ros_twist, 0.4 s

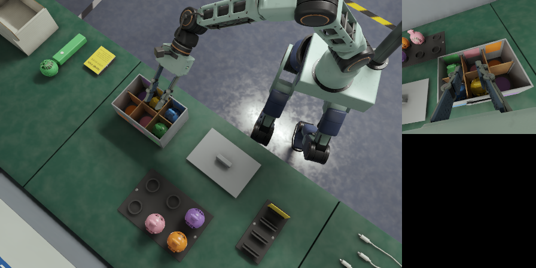R 366 -545 129, 73 -24 -64, -31 -95 0, 34. Base. Camera 724 -253 1083, -30 -11 -95, -34 94 0

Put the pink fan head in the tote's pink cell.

twist: {linear: {x: 0.206, y: 0.079, z: 0.014}, angular: {x: 0.00, y: 0.00, z: 0.00}}
gripper: {position: 0.051}
cmd_vel: {linear: {x: 0.000, y: 0.000}, angular: {z: 0.000}}
